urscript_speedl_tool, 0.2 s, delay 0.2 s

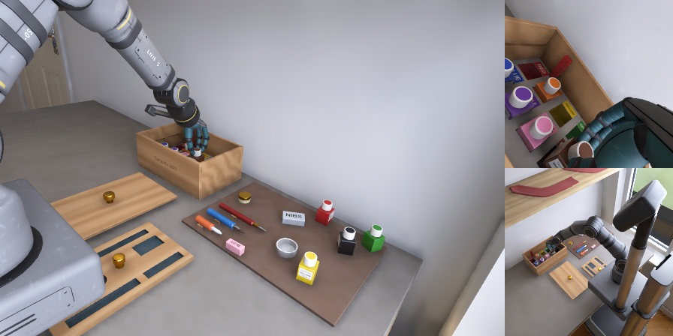R -127 375 808, 1 100 1, 46 -2 89, 17, tips 12 24 104, 18 53 105, 3 54 105. Base. Camera 472, 4 46 89, 100 -9 0

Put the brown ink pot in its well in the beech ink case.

speedl(in_tool([-0.003, 0.000, 0.028, 0.03, 0.03, 0.03]), a=5)
rq_move(248)
set_thumb([0.000, 0.000, 0.000])
set_index([0.000, 0.000, 0.000])
set_middle([0.000, 0.000, 0.000])
set_base([0.000, 0.000, 0.00])
